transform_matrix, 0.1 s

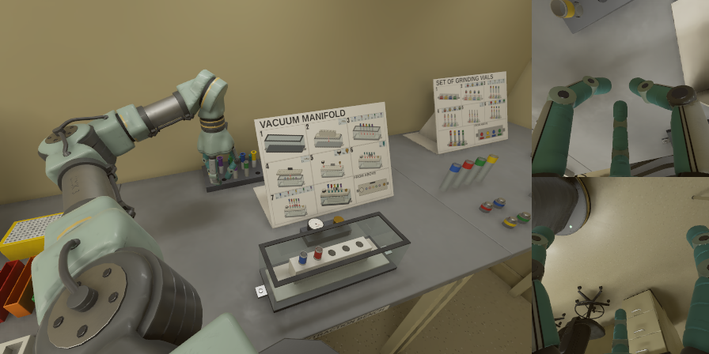R 332 -430 334, 0 0 -100, 14 -99 0, 142, tips 0 -84 145, 73 42 146, -72 42 146. L 315 576 111, 0 -1 -100, 97 -25 0, 25, tips 0 20 147, 17 -10 147, -18 -10 146. Base. Head 51 36. Camera 77 69 511, 50 63 -59, 78 -62 0
right matrix: 0.990 0.143 0.005 0.332 0.143 -0.990 -0.002 -0.430 0.005 0.002 -1.000 0.334; gripper: 0.142; thumb: 0.000 -0.084 0.145; index: 0.073 0.042 0.146; middle: -0.072 0.042 0.146
left matrix: 0.250 0.968 -0.003 0.315 0.968 -0.250 -0.006 0.576 -0.007 -0.001 -1.000 0.111; gripper: 0.025; thumb: 0.000 0.020 0.147; index: 0.017 -0.010 0.147; middle: -0.018 -0.010 0.146
base: 0.000 0.000 0.000
head: 0.899 0.634

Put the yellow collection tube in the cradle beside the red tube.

right matrix: 0.990 0.143 0.004 0.332 0.143 -0.990 -0.002 -0.430 0.004 0.002 -1.000 0.334; index: 0.073 0.042 0.145; middle: -0.072 0.041 0.146
left matrix: 0.252 0.968 0.000 0.324 0.968 -0.252 0.004 0.640 0.003 -0.001 -1.000 0.107; gripper: 0.024; index: 0.018 -0.010 0.147
